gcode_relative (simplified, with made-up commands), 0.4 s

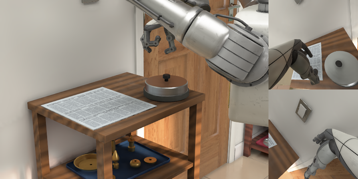R 585 -381 330, 0 0 -100, 100 0 0, 104, tips 9 -10 133, 25 112 135, 7 113 135, -11 113 131. L 423 -144 172, 0 0 -100, -100 -4 0, 29, tips 15 -20 122, 16 -82 124, 7 -47 80, -11 -44 71. Camera -114 1210 546, 40 -86 -33, -91 -42 -1

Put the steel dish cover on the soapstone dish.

M2
